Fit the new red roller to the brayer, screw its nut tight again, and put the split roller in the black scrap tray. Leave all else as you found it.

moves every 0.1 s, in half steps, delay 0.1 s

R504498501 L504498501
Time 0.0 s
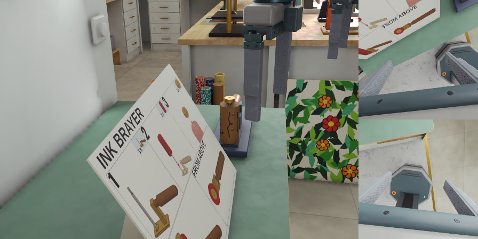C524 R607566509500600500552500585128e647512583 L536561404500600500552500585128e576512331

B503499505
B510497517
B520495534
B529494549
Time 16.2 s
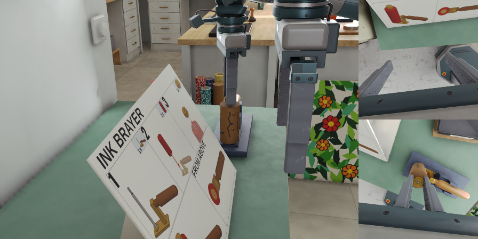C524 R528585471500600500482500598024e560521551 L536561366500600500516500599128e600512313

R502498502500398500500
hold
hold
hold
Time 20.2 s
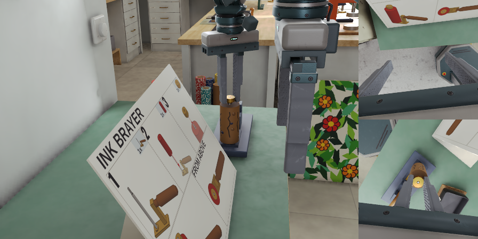C524 R528585471501600500407501463024e570490540 L536561366500600500516500599128e600512313

R502498502498354500500e481546522
R503498503498354500500
R502496502500354500500
R504498501500352500500
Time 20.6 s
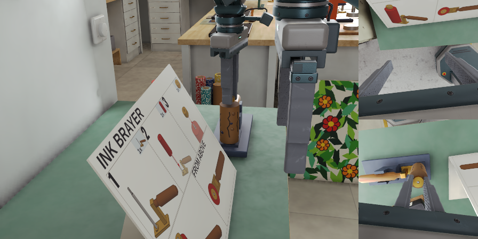C524 R528585472500600500463500407024e567497545 L536561366500600500516500599128e600512313

R502498500500352500500
R504496501498352500500
R502496500498354500500
R502496500498354500500e488536508
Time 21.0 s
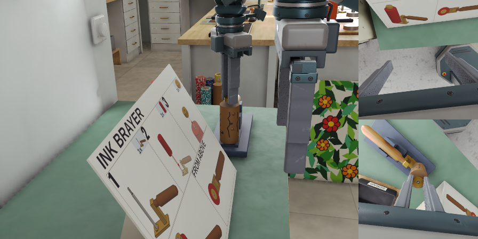C524 R528585472500600501543501410024e564504547 L536561366500600500516500599128e600512313

R502496500500354500500
R504496501500352500500
R504496501500352500500
R503496503500352500500
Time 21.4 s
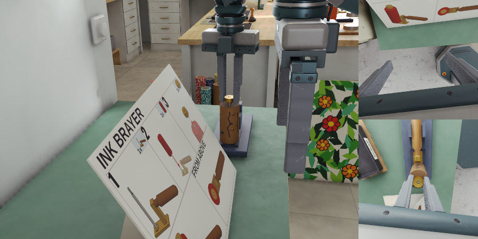C524 R528585471500600500595500470024e563510549 L536561366500600500516500599128e600512313

R502496502500354500500
R503496503500354500500e492530500
R503496503500354500500
R504496501500352500500
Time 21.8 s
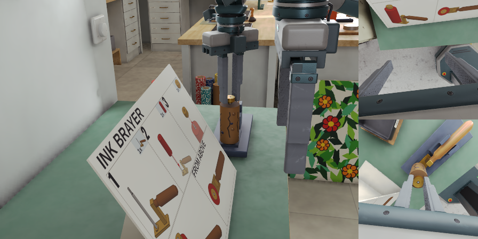C524 R528585471500600500587500549024e561516550 L536561366500600500516500599128e600512313

R504496501500352500500
R502498500500352500500e493524494
R502496502500354500500
R503496503500354500500
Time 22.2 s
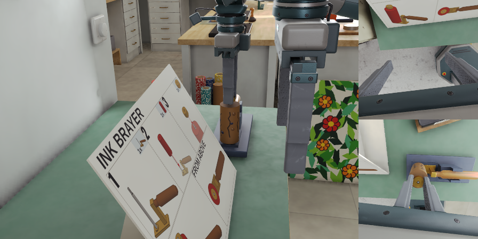C524 R528585471500600500523500597024e560520551 L536561366500600500516500599128e600512313

R503496503500352500500
R503496503500360500500
R503498503500398500500
hold
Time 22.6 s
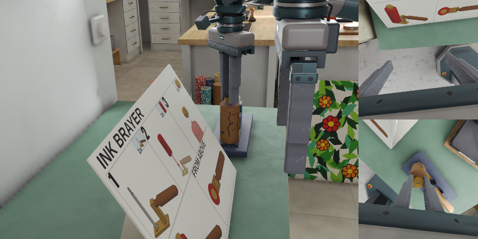C524 R528584471500600499445501583024e560523551 L536561366500600500516500599128e600512313

hold
R502498500500492500500
hold
hold
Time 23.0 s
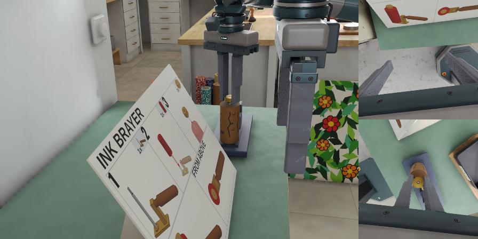C524 R528584471500600500426500567024e559525551 L536561366500600500516500599128e600512313

R503496503
R503496503500526500510
R503496503500568500509e501486496
R502498500500610500500
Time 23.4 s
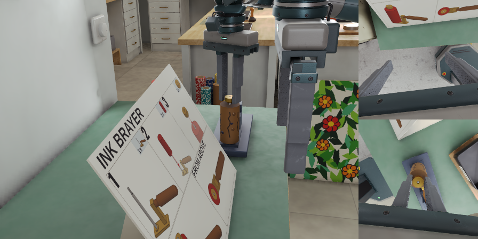C524 R528584471500600500427500569034e559525551 L536561366500600500516500599128e600512313

R502498500500634500500
R502498500500644500500
R503498503500646500500
R502498502500646500500e504476493
